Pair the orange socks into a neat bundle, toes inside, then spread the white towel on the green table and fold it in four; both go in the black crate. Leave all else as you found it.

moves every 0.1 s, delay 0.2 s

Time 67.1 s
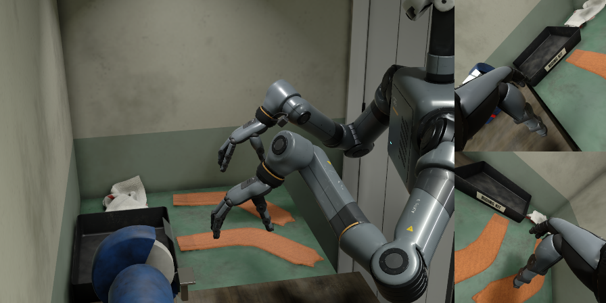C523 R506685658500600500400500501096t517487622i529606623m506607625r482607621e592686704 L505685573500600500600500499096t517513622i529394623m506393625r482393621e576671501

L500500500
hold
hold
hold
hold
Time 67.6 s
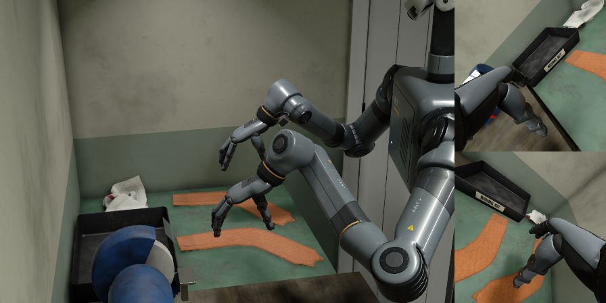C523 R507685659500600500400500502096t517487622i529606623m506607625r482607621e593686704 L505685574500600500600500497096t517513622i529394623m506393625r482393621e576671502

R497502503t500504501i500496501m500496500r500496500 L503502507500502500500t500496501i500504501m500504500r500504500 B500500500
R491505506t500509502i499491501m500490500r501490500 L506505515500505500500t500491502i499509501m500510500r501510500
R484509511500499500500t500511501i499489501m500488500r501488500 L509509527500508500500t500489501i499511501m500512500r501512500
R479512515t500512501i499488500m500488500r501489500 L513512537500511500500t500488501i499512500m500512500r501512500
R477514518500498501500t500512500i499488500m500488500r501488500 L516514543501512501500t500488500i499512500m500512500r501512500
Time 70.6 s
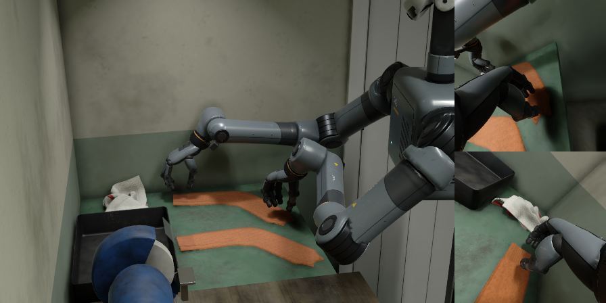C523 R459715692498600500400498492035t517521624i526573625m506572624r485573621e573677701 L534715660498600503562503422030t517476624i526430625m506430625r485429621e558681550

R501512500 L501512500
R500509500 L500508500
R500506500 L500506500
hold
hold
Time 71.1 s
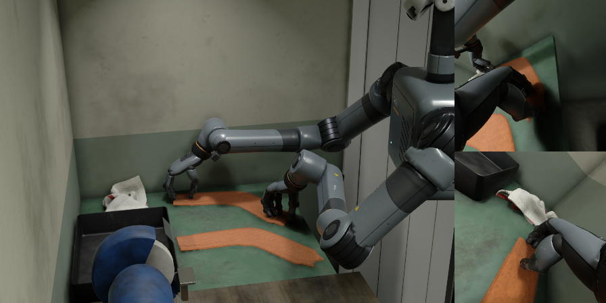C523 R460723691498600500400498492035t517521624i526573625m506572624r485573621e574679699 L534723660498600503562503422030t517477624i526430625m506430625r485429621e560683549

Lm500499500
hold
Rt500503500i500497500m500497500r500497500 Lt500497500i500503500m500503500r500503500
R501501500t500505500i500495500m500495500r500495500 L499503500t500495500i500505500m500505500r500505500
R502501500t500505500r500495500 L499502501i499505500r500505500
R502501501t500505500i500495500m500495500r500495500 L498502501t500494500i499506500m500505500r500505500
R502500501t500504500i500495500m500495500r500495500 L498502502t500494500i499506500m500505500r500505500
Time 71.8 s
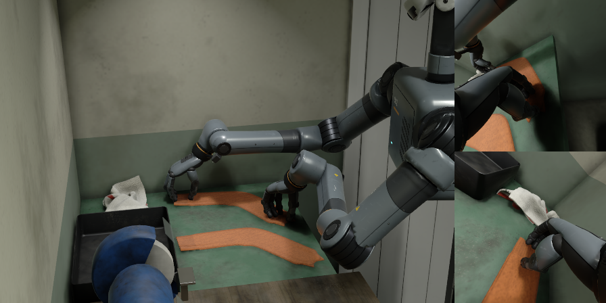C523 R460724691498600500400498492029t517524624i526569625m506569624r485569621e574679699 L534723660498600503562503422026t517475624i525433625m506433625r486433621e560683549

R503500500t500504500i500495500m500495500r500495500 L498502502t500494500i499506500m500505500r500505500
R503500500t500504500i499495500m500495500r500494500 L498503501t500494500i499506500m500505500r500505500
R503501500t500504500i499495500m500495500r500494500 L498503501t500493499i499507499m500505500r500505500
R503501500t500504500i499495500m500495500r500494500 L498503501t500493499i499507499m500505500r500505500
R502500500t500505500i499494500m500495500r501494500 L498503501t500493500i499507500m500505500r500506500
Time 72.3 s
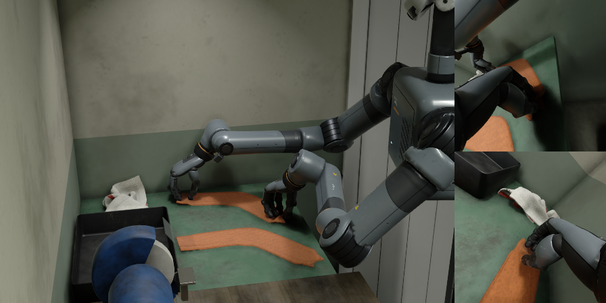C523 R462724691498600500400498492016t517530624i525563625m506562625r486562621e576680700 L533723661498600503562504422012t516469624i525441625m506440625r486440621e560683550

R502500500t500505500i499494500m500495500r501494500 L498502501m500505500r501506500
R503500500t500505500i499494500m500495500r501494500 L498502501t500495500i499506499m500505500r501506500
R503500500t500505500i499493500m500495500r501494500 L498503501t501492499m500505500r501506500
R502501501t500505500i499493499m500495500r501494499 L497503502t501490499m500506500r500505500
R502501501t500505500i499494499m500495500 Lt501488497i500506498m500502499
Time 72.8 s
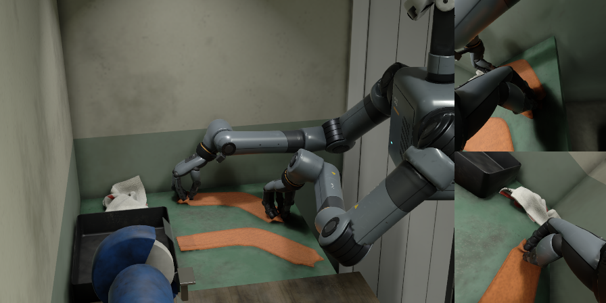C523 R463724691498600500400498492002t517536624i524555625m506555625r487553621e577681701 L533723662498600503562504422000t516464625i524448625m506447625r487448621e560683551

Rt500507500m500494500 Lt503473489i499515494m500507496
Rt500505499i500497499m500499499r500499500 Lt506459480i498524489m500511494
Rt502519493i499488495m500494496 L499503500t507456476i498526487m500513493
Rt504534485i498480491m500489494
Rt507543477i498475487m500486493
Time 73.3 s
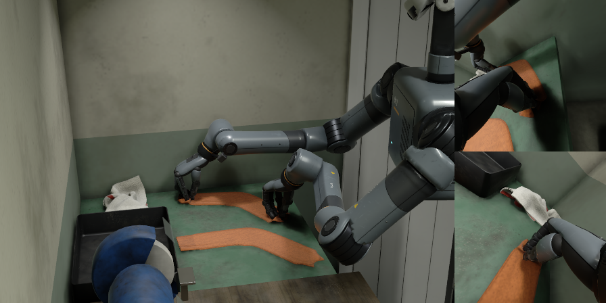C523 R464724691498600500400498492000t516537625i524551625m506551626r487548621e578681701 L532723663498600503562504422000t515461625i524450625m506449625r487452621e560683552

Lt508458477
hold
R500499499 L499501499
R501496496 L499498497
R502491493t508541478 L500493493
R503483487 L501485489e494495489
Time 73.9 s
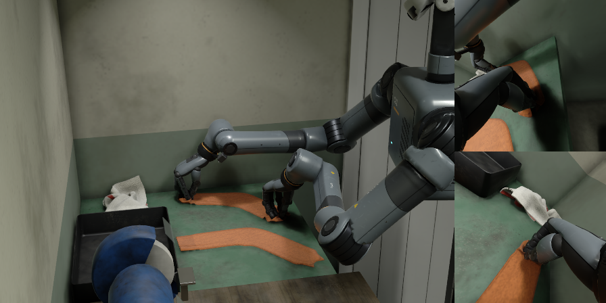C523 R464724691498600500400498492000t515539624i523547624m506551625r487548621e578681701 L532723663498600503562503422000t514461624i524451624m506449625r487452621e560683552

R504478482 L503479486
R506476477500499500500 L504477482
R508477471500498500500 L507478478500499500500
R511481464500497500500 L512481473500497500500
R513483457500495500500 L517483468499495500500
